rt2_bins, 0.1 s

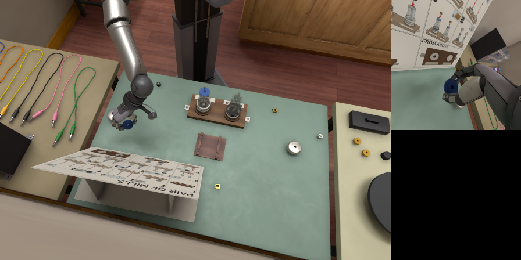R 407 -568 109, 0 0 -100, -5 -100 0, 34, tips 13 14 105, 20 61 105, 5 61 105, -8 31 51. Base. Camera 849 -522 897, -36 20 -91, 46 89 2

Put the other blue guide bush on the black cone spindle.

0 134 144 135 128 128 142 195 128 128 128 128 128 128 128 128 128 128 128 128 128 128 128
